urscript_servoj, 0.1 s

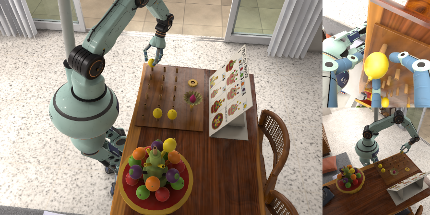R joints -33 49 89 -6 67 75, 346 230 849, -41 -32 -86, 77 -62 -13, 57, tips 0 -37 147, 32 18 147, -32 19 146. Torso joints 291. Base. Camera -29 -1016 1997, 21 60 -77, 95 -32 1
servoj([-0.5798, 0.8599, 1.5551, -0.1122, 1.1733, 1.3132])
rq_move(152)
set_thumb([0.000, -0.037, 0.147])
set_index([0.032, 0.018, 0.147])
set_middle([-0.032, 0.019, 0.146])
set_torso([0.291])
set_base([0.000, 0.000, 0.0000])

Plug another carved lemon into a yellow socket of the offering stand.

servoj([-0.5799, 0.8619, 1.5617, -0.1128, 1.1629, 1.3146])
set_index([0.031, 0.018, 0.147])
set_middle([-0.031, 0.018, 0.146])
set_base([0.000, 0.000, -0.0002])
